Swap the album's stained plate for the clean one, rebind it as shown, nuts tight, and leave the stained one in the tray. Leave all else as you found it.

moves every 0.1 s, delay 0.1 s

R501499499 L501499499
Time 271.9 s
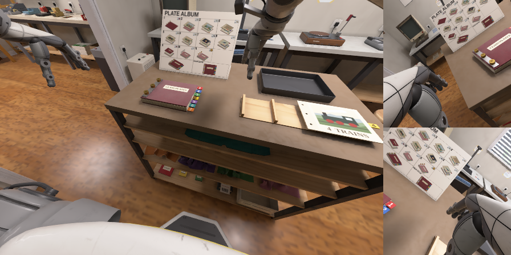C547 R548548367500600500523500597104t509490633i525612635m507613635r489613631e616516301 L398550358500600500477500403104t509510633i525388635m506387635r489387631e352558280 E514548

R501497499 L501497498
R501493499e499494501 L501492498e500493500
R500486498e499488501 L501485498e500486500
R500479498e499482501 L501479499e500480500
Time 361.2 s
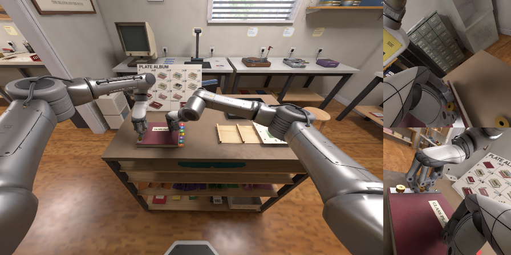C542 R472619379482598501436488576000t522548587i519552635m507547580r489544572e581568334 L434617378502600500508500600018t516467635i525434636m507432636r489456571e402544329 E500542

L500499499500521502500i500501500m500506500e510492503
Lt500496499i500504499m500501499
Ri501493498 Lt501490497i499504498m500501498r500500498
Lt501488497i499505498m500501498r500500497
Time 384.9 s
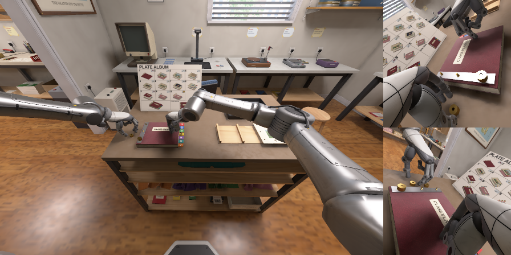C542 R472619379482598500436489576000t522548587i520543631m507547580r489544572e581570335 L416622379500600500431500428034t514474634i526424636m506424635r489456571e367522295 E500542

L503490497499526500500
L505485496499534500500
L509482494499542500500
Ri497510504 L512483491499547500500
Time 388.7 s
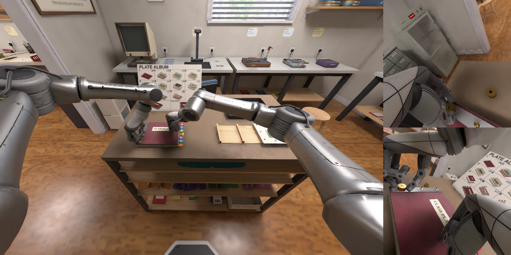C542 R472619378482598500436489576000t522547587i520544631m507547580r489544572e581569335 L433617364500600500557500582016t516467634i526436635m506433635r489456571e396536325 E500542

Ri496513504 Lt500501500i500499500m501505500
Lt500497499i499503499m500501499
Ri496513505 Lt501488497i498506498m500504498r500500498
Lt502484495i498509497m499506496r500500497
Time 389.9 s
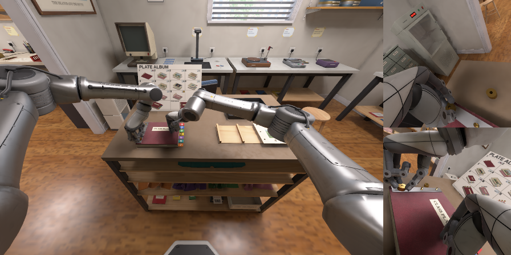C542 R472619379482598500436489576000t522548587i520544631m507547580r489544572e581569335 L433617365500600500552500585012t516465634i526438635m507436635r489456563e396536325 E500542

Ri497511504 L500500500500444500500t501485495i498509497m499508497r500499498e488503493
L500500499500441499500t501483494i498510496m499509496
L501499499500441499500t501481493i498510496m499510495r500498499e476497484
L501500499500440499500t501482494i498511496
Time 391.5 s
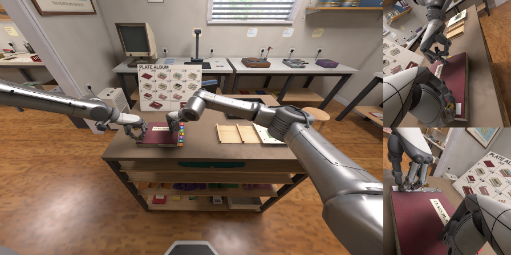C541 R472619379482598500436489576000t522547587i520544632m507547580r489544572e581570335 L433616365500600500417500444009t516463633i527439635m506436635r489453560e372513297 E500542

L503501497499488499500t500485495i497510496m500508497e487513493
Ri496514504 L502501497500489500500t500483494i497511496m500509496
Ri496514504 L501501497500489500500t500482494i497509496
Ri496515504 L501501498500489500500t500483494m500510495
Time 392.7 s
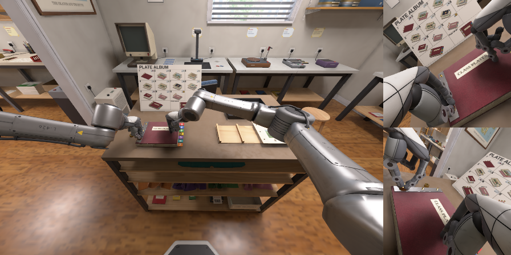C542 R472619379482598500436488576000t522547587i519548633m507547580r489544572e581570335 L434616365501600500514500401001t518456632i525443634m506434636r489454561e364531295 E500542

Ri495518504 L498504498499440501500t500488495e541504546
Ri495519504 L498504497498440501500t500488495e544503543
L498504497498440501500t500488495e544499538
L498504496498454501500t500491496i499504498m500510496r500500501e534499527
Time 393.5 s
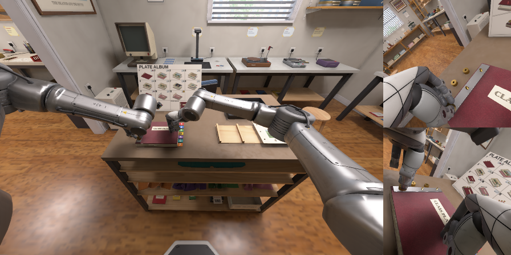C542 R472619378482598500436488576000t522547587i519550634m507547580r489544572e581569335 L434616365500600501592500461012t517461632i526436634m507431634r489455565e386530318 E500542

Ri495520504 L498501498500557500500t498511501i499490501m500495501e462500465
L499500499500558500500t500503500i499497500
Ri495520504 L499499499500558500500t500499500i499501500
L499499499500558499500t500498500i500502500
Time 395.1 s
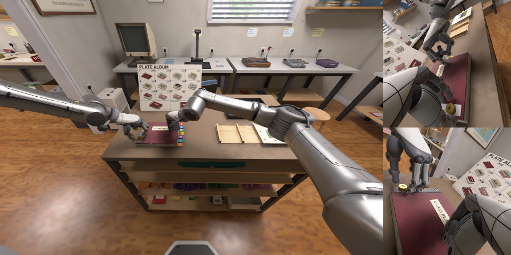C542 R472619379482598500436488576000t522548587i518555635m507547580r489544572e581569335 L433616365500600500417500444034t514474634i526424636m507424635r489457571e373510296 E500542

L499500500500526501500
Ri497511502 L500499500499537500500
L502499499499546499500e505536523
Ri497511502 L502500500499552499500
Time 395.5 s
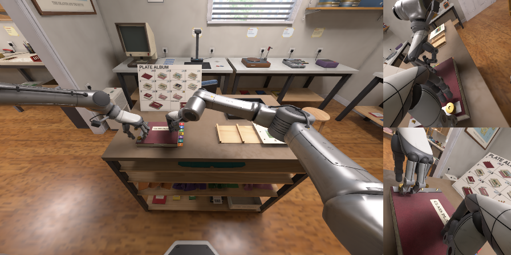C542 R472619379482598500436488576000t522548587i518554635m507547580r489544572e581570335 L433616365499600500402499483034t514474634i526424636m507424635r489457571e368524297 E500542

L502500500499555500500e526525538
L501501500499557501500
Ri497511502 L501501500499558501500e537518539
L501502500499557501500t501497500i500504500m500504500e540512537
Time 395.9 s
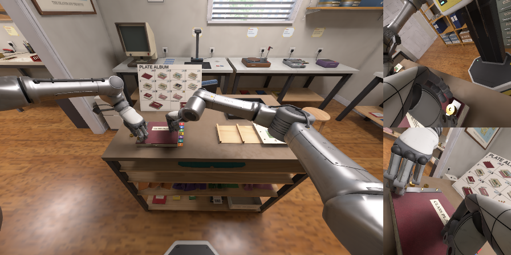C542 R472619379482598500436488576000t522548587i518553635m507547580r489544572e581569335 L433616364501600501419500558034t514474634i526424636m507424635r489457571e375534309 E500542

L501501501500557502500t501495500i500506500m500505500
L500500501500557502500t501495500i500506500m500505500e536507527
L500501500500558502500t501495500i500506500m500505500
Ri497510502 L500501500500558502500t501496500i500506500m500505500e527501517
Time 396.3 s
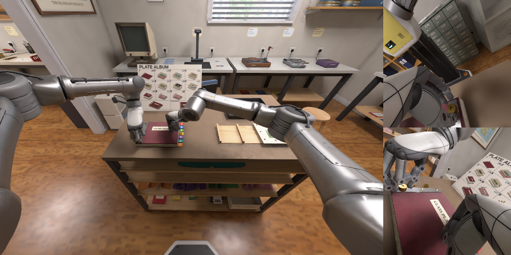C542 R472619379482598500436488576000t522548587i518553635m507547580r489544572e581569335 L433616364502600500486500599024t515470634i526430636m507429636r489457571e388538321 E500542

L500501500501557502500t500501500i500506500m500505500
L500501500501547503500i500506500m500506500
L500500500501526502500i500506500m500506500
L500500501i499502500m500506500
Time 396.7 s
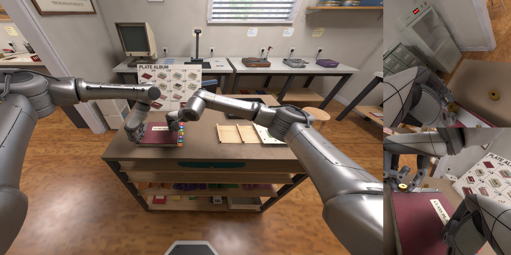C542 R472619379482598500436488576000t522548587i518554635m507547580r489544572e581569335 L433617364501600499555500584018t515470634i526436636m507436636r489457571e395538325 E500542

Li499501499m500506500
Ri497509502 Lm500506500
L501500501500489501500t500497499i500505498m500501499
L501500501500467501500t501492498i499508498m500503497r500500499e501500500
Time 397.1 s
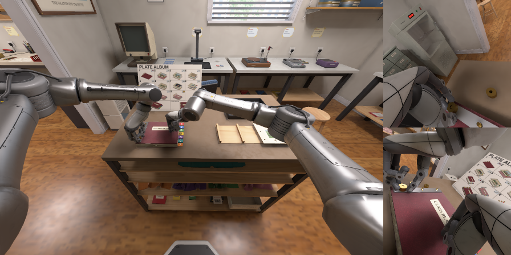C542 R472619379482598500436488576000t522548587i518554635m507547580r489544572e581569335 L433617364500600500556500583016t515470634i526436636m507441636r489457571e395538325 E500542

Ri498507502 L500500501500449500500t501486496i498511497m500505496r500500497
L500499501500442500500t501483496i497511497m499508496
Ri498506501 L499499500500440500500t501484495r500500497e478499486
L499499500500440500500t501484496r500500497
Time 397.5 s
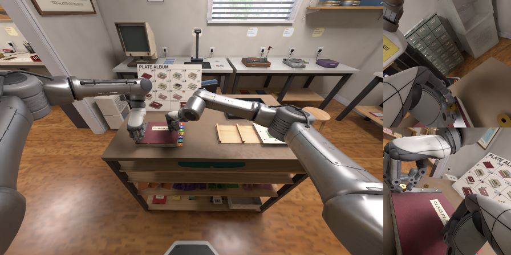C542 R472619379481598500436488576000t522548587i518554635m507547580r489544572e581569335 L434617364500600500500500600011t516467634i526438636m507442635r489457569e392539323 E500542

Ri499503501 L498499500500440500500t501484495i498511496m500505497r500500497e467494474
Ri498505502 L498499499500440499500t501484495m500504498r500500497
L498499499500440499500t501484495r500499497e464488465
Ri498505501 L498498498500441499500t501483495i498510496r500499497
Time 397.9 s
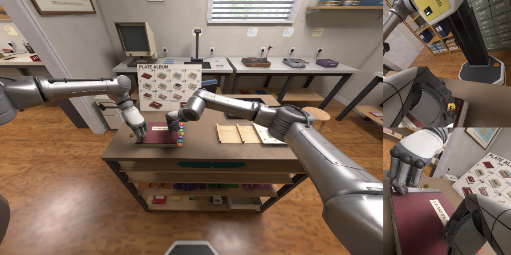C542 R472619378481598500436488576000t522548587i518553635m507547580r489544572e581569334 L434617365499600500419499558010t516467634i526439636m506443634r489457565e380536313 E500542

Ri498505501 L498498497500444500500t501483495r500499497e472480464
Ri498505501 L498499497500451499500t501484495
L499498497501459499500t500485495i498511496r500499498e488478477
Ri498506502 L500499497501465499500t500485496
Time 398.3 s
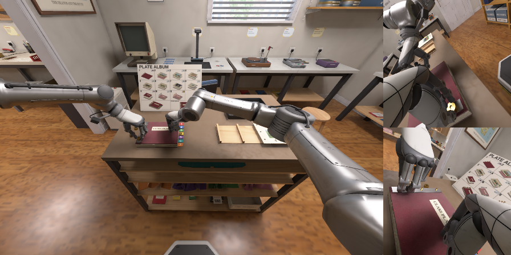C542 R472619379482598500436488576000t522548587i518552635m507547580r489544572e581569334 L434617365499600499401499488010t516466634i526438636m506442635r489456562e369528300 E500542

Ri498507502 L501499497500469500500t500486496i497513496r500498499
Ri498506502 L500499497500473500500t500486496
Ri498505501 L500499497501476500500t500486495i497513495e507478497
L501499497501479500500t500484496i497515495m500507498e499493494
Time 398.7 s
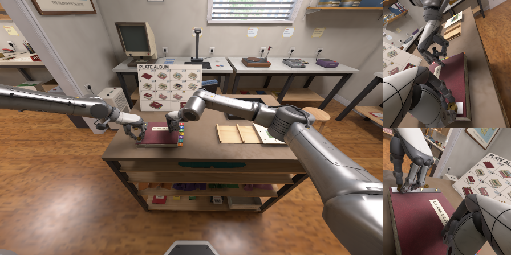C542 R472619379482598500436488576000t522548587i518553635m507547580r489544572e581569335 L433617365499600499415499448009t516466634i526437637m506443635r489454560e369518295 E500542

Ri498506502 L503499496500480499500t500485495m500506498
Ri498508502 L502500496500480499500t500485495
Ri498507502 L502500497500478499500t500484495m500504498
Ri499504501 L502500497500470500500t500484495
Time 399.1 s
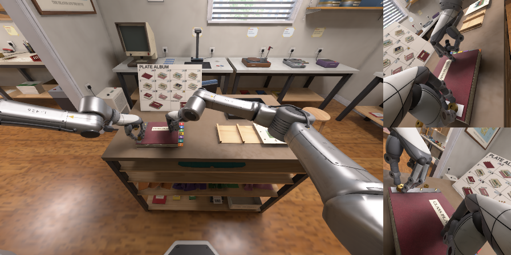C542 R472619379482598500436488576000t522548587i518552635m507547580r489544572e581569335 L433616365499600499433499426008t516466634i527438637m506444635r489453560e366520291 E500542

L502500497500460500500t500484495i496515494
L503500498501451499500t500484495
L503500498501446499500t500484495e512517524
L504500499501443500500t500484495
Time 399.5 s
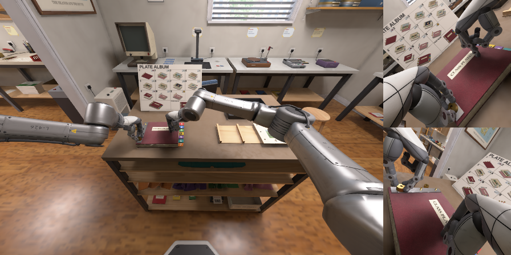C542 R472619379482598500436488576000t522548587i519551634m507547580r489544572e582569335 L433616365500600499486499401009t516466634i528439636m506444635r489453560e362531290 E500542

L504500499501441501500t500483495e533507545
L504500499500440501500t500483495m500503499e538507547
L504500500500441501500t502483495i496512496m500506497e543504546
L504500501500441501500t502483495e545498542
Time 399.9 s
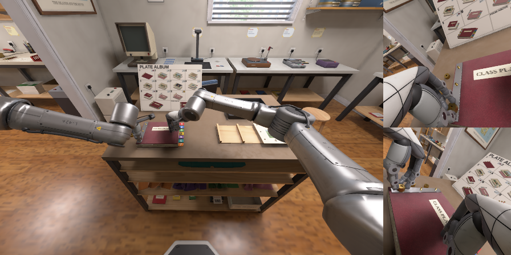C542 R472619379482598500436488576000t522548587i519552634m507547580r489544572e582570335 L433616364501600499564499423009t516467634i527439636m506444635r489453560e372535306 E500542

Ri498505502 L505500501500446502500t501487497i497508498m500504498e541499535
L505500502500467502500t500496499i500502499m500501500e526500521
L504500503500494501500t500501500i501500499m500499500
Ri498506502 L502500502500525500500
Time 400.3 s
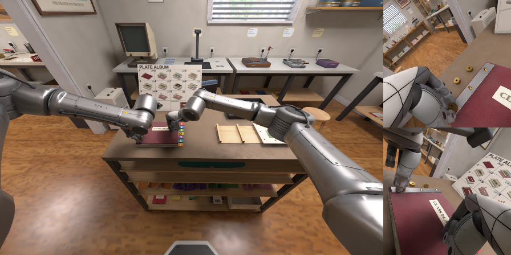C542 R472619379482598500437488576000t522548587i518553635m507547580r489544572e581569335 L433616364500600499596500472010t516467634i527437637m506443635r489453560e385534318 E500542

Ri498508502 L502499502500546500500t500502500i500500499m500499500e474497478
Ri498507502 L502499501501556499500
Ri498506502 L502499500501557499500t499504500i499497500m500498500
Ri498507502 L502499499500557499500t499506500i499492500m500492499r500501503e462498458
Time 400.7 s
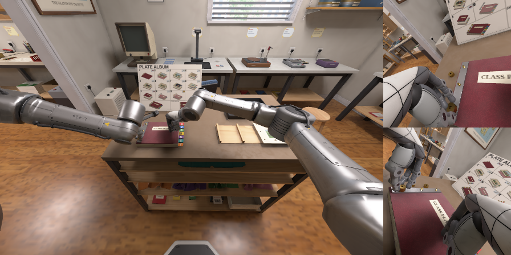C542 R472618379482598501436488576000t522548587i518553635m507547580r489544572e581569335 L433616365499600499561500421014t515469634i528437636m506440636r489453560e377533310 E500542

Ri498505501 L502499499500557499500t499508500i498488500m500484499r500503507
Ri499502500 L501499499500558498500t499507500i499490499m501481498r500503507e475492462
L499500499500556498500t499504500m501488500r500502507
L499498500500550498500t500501500m500498501
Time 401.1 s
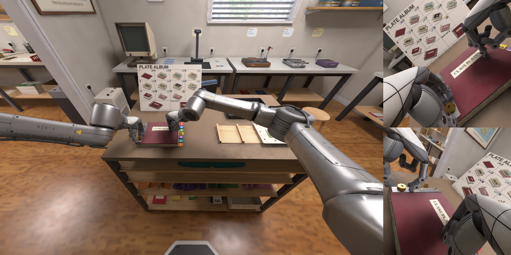C542 R472619379482598500436488576000t522548587i519551634m507547580r489544572e581570335 L434616365498600499483499401037t514477634i526425635m507423634r489457567e364531294 E500542

L500498500500545498500t500498500i499500500m500503501r500500503e505474496
L501498500500537498500t500497500
L501497501500527498500
L500498501500519499500t500498500
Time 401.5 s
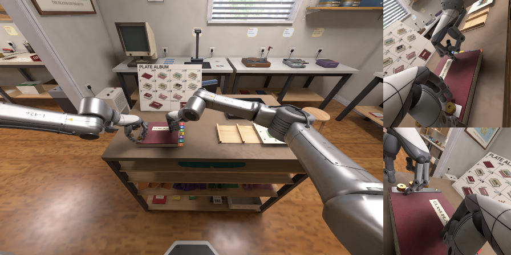C542 R472619379482598500436488576000t522547587i519551634m507547580r489544572e581569335 L434616364500600500430500429035t514476634i525424635m507424635r489457571e365521290 E500542

L499499501500516501500e518481514
L500499500500517501500
Ri499504501 L501500498499524501500
L500500498499533501500
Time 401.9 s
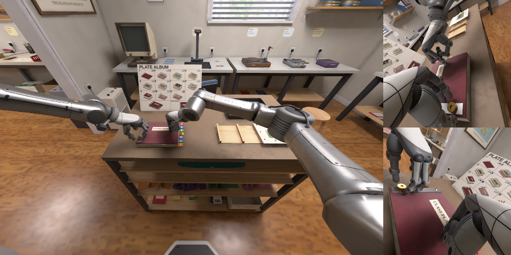C542 R472619379482598500436488576000t522547587i519551634m507547580r489544572e581570335 L433616365500600501414500449034t514474634i525425635m507424635r489457571e370514294 E500542

Ri499505502 L501499498499543500500e500537518
L502499499499549500500
L503499499499554500500e521527535
Ri498506502 L502501499498556500500
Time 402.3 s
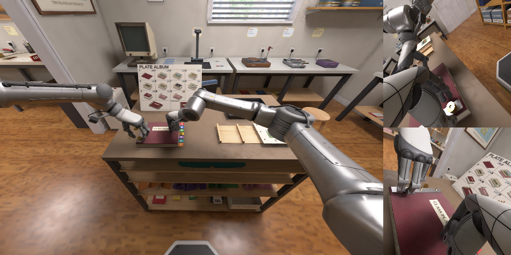C542 R472619379482598500436488576000t522548587i519551634m507547580r489544572e581569335 L433616365500600501400500508034t514474634i525425635m507424635r489457571e369528299 E500542

L501501500498558500500e535522541
L500502500499558501500t500499500m500501500
L501501499499557502500t501496500i500504500m500504500e540511535
Ri499504501 L500500499499557502500t501495500m500505500
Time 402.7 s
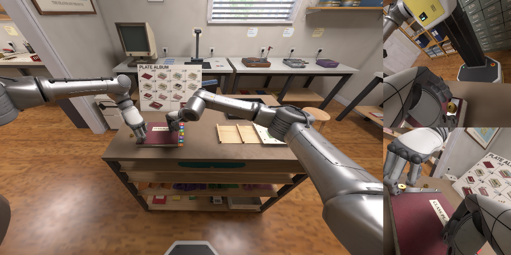C542 R472619379482598500436488576000t522548587i519552634m507547580r489544572e581569334 L434616365502600501438500579033t515474634i525425635m507424635r489457571e380537314 E500542

L500500500500558502500i500504500m500505500e535505525
Ri499503501 L500501500500558502500t501496500i500504500m500505500
Ri499504501 L500501499500558503500t501496500i500504500m500505500
L500500499501556503500i500505500m500505500e515502509
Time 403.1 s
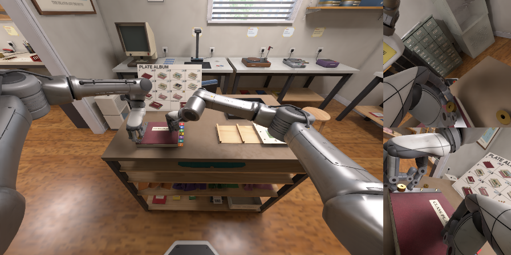C542 R472619379482598500436488576000t522548587i519552634m507547580r489544572e581569334 L434617364502600500515500599022t515469634i525430635m507431635r489457571e392538323 E500542

L499500500501539502500t501496500i500505500m500505500
Ri498506502 L500499500500517502500t500501500i500505500m500505500
Ri499505502 Li500505500m500505500
Ri498507502 Lt500497500i500501500m500501500
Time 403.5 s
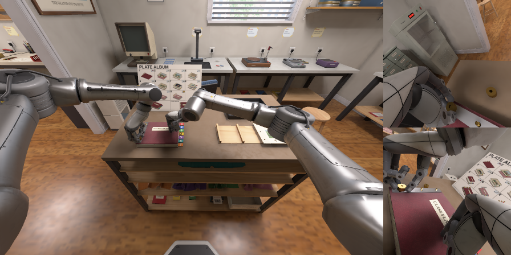C542 R472619379482598500436488576000t522548587i519551634m507547580r489544572e581570335 L434617364501600499557500582016t516467635i525435636m507436635r489457571e395539325 E500542

Ri499505501 L500500500501499501500t501490498i499503499m500503498r500500499
Ri499504501 L500500501501481501500t502484496i499506498m499506497r500500497
Ri499505501 L499500500500458500500t501485495i499507497m499507496e496503498
Ri498508502 L499499500500444500500t501486496i499508497r500500497
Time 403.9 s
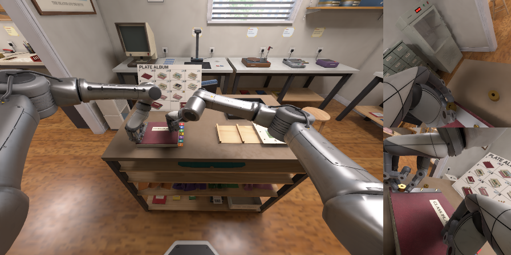C542 R472619379482598500436488576000t522548587i518553635m507547580r489544572e581569335 L434617365499600500542500591013t516465634i525436636m507437635r489457569e395539325 E500542

L499499500500441500500t501487496m500505498r500500497e483499489
Ri499503501 L499499499500440499500t501488497r500500497
Ri498509503 L499499499500440499500t501488497r500500497e470497479
L499499499500440499500t500488497i499506498m500504499r500499497
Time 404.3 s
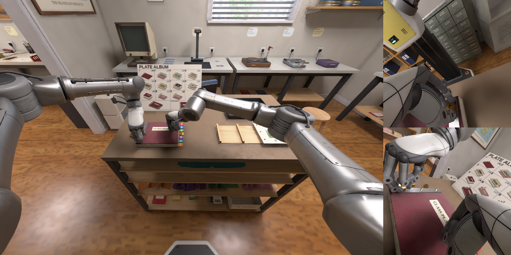C542 R472619379482598500436488576000t522548587i518553634m507547580r489544572e581569334 L434617364499600500460500592012t516465634i526437635m506438635r489457565e388538320 E500542

Ri499502501 L499499499500440499500t500488496r500499497e466489470
Ri499504501 L499499499500441499500t500488496
Ri499501500 L499498499500442499500t500488496r500499498
Ri499502500 L500498499500448499500t500488497e476482467
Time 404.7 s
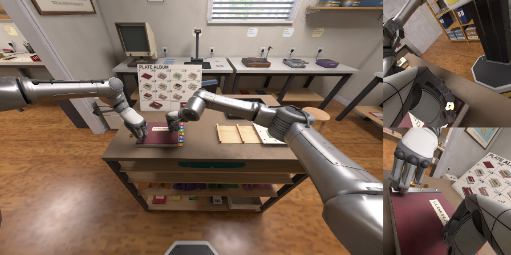C542 R472619379482598500436488576000t522548587i519552634m507547580r489544572e581569335 L434617365499600500405499532011t516465634i526437635m506438635r489456562e375534308 E500542

Ri499504501 L500498498501455499500t500489497i498506498r500499499
Ri499504501 L500498498501462499500t500489497m500505498r499498499
L500499499501467500500t500489497e498475487
L500499499501471500500t500489497
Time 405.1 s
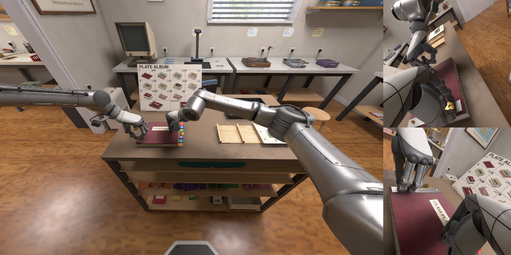C542 R472619379482598500436488576000t522548587i519551634m507547580r489544572e581569335 L433616365500600499404499471011t516464634i526436635m506438635r489454561e367526296 E500542

L500499499501474500500t499490497i498508498e507476496
L500499499501476500500t499490497e502487495
L502499498500478500500t499490497e492506492
Ri499504501 L502499498500479499500t499490497
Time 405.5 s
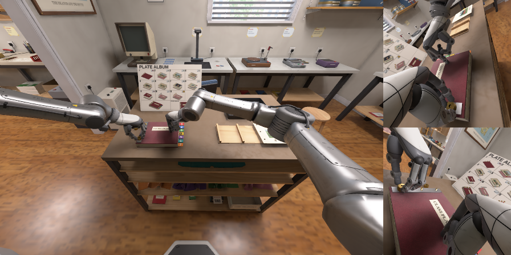C542 R472619379482598500436488576000t522548587i519551634m507547580r489544572e581570335 L433616365499600499421499438011t516464634i526436636m506438635r488453560e368516294 E500542

L501500498501478499500t499489497i499507497
L501500498501471500500t499489497
L501499499501461500500t499489497
L501499499501453500500t499490497
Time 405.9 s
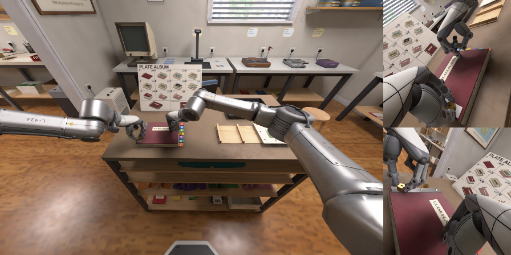C542 R472619379482598500436488576000t522547587i519550634m507547580r489544572e581569335 L434617365499600499449499414011t516464634i526436635m506438635r488453560e362526289 E500542

Ri499505502 L501499499501447500500t499490497e509517521
L502499500501443500500t499490497
Ri499506502 L502499500501441500500t499490497e530507542
Ri498506502 L501500500500441501500t499489497
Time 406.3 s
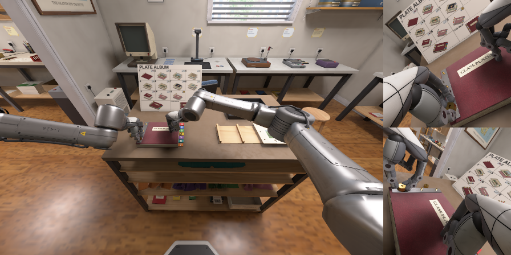C542 R472619379482598500436488576000t522548587i519551634m507547580r489544572e581570335 L433617365501600499523499403011t516465634i526437635m506438635r488453560e365534296 E500542

L501499500500441502500t499489497i498506498m500504498e544501547
L501499500500440502500t499488496e547496544
L501499500500443502500t499491498i499505499m500503499
L501499500499463502500t500496499i500502500m500501500
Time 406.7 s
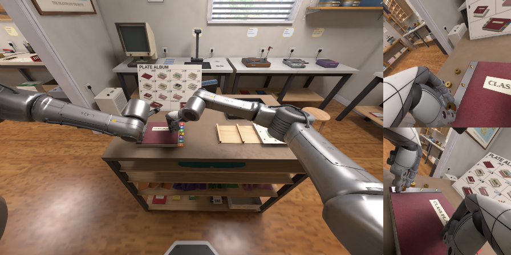C542 R472619379482598500436488576000t522548587i519552635m507547580r489544572e581569335 L433616365501600501588499453012t516465634i526437635m506438635r488453560e379534313 E500542

L501499500499489502500t500499500i501500500m500499500
L500499500500519501500t500501500i500499500
L500498500500542500500i500498500m500499500e477496480
L500498499500554500500t500501500m500499500
